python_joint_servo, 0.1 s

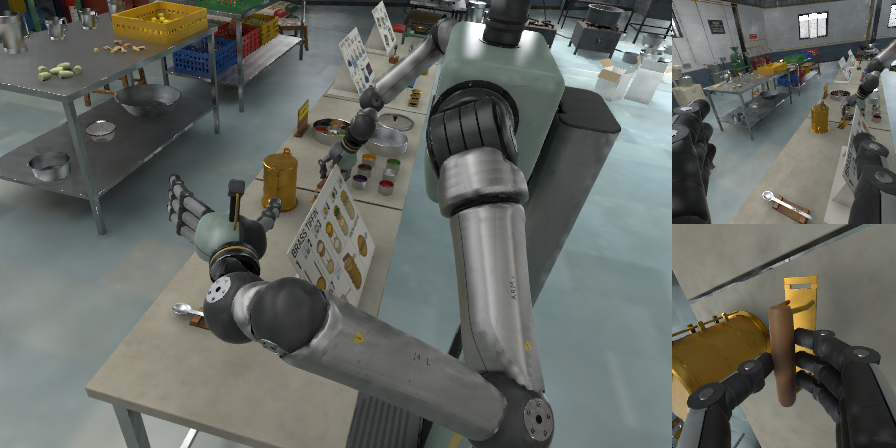R joints 71 81 -114 120 -29 -38 -57, 420 -410 127, 41 -9 -91, -88 21 -42, 16, tips 0 -17 145, 23 16 147, 0 16 146, -23 16 147. L joints -31 47 55 122 -62 45 133, 404 330 499, 49 -87 -7, -86 -47 -19, 126, tips 0 76 145, 23 -74 147, 0 -74 147, -23 -74 147. Torso joints 883. Base. Camera 133 847 888, 15 -79 -59, -96 -25 9
right.servo_j([1.231, 1.412, -1.992, 2.086, -0.515, -0.668, -0.987])
right.gripper.move(0.016)
right.move_thumb(0.000, -0.017, 0.145)
right.move_index(0.023, 0.016, 0.147)
right.move_middle(0.000, 0.016, 0.146)
right.move_ring(-0.023, 0.016, 0.147)
left.servo_j([-0.534, 0.829, 0.953, 2.137, -1.090, 0.779, 2.322])
left.gripper.move(0.126)
left.move_thumb(0.000, 0.076, 0.145)
left.move_index(0.023, -0.074, 0.147)
left.move_middle(0.000, -0.074, 0.147)
left.move_ring(-0.023, -0.074, 0.147)
torso.move(0.883)
base.move(0.000, 0.000, 0.000)

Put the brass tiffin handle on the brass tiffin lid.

right.servo_j([1.322, 1.463, -1.898, 2.156, -0.733, -0.620, -0.910])
right.gripper.move(0.001)
right.move_thumb(0.000, 0.010, 0.130)
right.move_index(0.023, 0.000, 0.141)
right.move_middle(0.000, 0.003, 0.141)
right.move_ring(-0.023, 0.001, 0.141)
left.servo_j([-0.533, 0.831, 0.951, 2.135, -1.089, 0.777, 2.322])
